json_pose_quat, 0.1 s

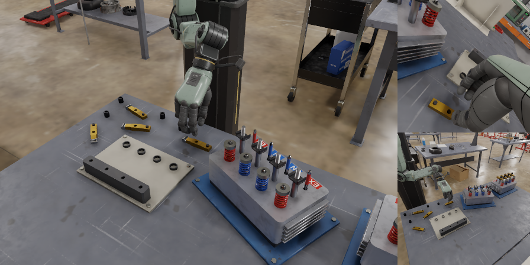R 413 228 78, 3 0 -100, 100 -2 3, 32, tips 19 30 149, 31 82 150, 8 82 150, -13 49 80. Base. Camera 1146 661 703, -69 -40 -61, -50 87 -1
{"arm": {"position": [0.413, 0.228, 0.078], "rotation": [0.010, 0.716, 0.698, 0.012], "gripper": 0.032, "thumb": [0.019, 0.030, 0.149], "index": [0.031, 0.082, 0.150], "middle": [0.008, 0.082, 0.150], "ring": [-0.013, 0.049, 0.080]}, "base": [0.000, 0.000, 0.000]}

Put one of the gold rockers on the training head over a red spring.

{"arm": {"position": [0.413, 0.228, 0.074], "rotation": [0.010, 0.715, 0.699, 0.011], "gripper": 0.033, "thumb": [0.019, 0.031, 0.149], "middle": [0.008, 0.081, 0.150], "ring": [-0.013, 0.048, 0.081]}}
